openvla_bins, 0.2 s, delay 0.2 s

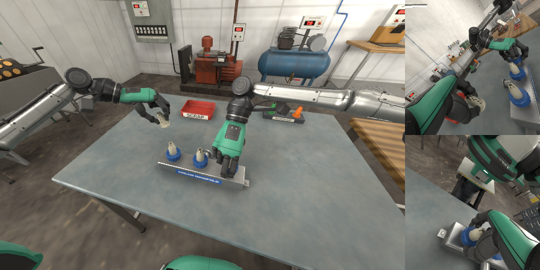R 86 92 413, 2 73 68, -39 63 -67, 43, tips 15 20 124, 24 77 125, 6 78 125, -10 40 63, -21 39 57. L -141 -58 467, 36 60 71, -87 48 4, 17, tips 16 -29 124, 23 -62 125, 6 -61 125, -10 -43 56, -22 -42 51. Base. Head 7 35. Camera 431, -2 -73 -68

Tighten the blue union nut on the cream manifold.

128 128 127 130 189 183 72 128 128 127 128 128 128 128 128 128 128 128 127 128 128 127 128 128 128 128 128 128 7 128 128 128 128 128 128 128 128 128 128 128 128 128 128 128 128 128 128 128 128
